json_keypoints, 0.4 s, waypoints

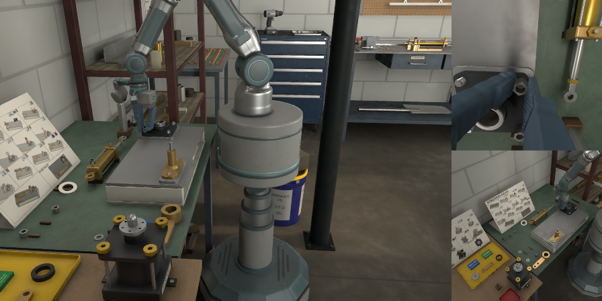R 443 158 927, 0 1 -100, 98 -22 0, 18. Base. Camera -32 1458 1441, 11 -91 -41, -99 -12 0
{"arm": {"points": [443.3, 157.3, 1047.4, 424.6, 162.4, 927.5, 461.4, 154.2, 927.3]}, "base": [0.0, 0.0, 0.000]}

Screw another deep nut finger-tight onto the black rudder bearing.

{"arm": {"points": [440.6, 152.5, 1048.0, 424.9, 171.6, 928.2, 452.8, 132.7, 927.9]}, "base": [0.1, 0.0, 0.000]}
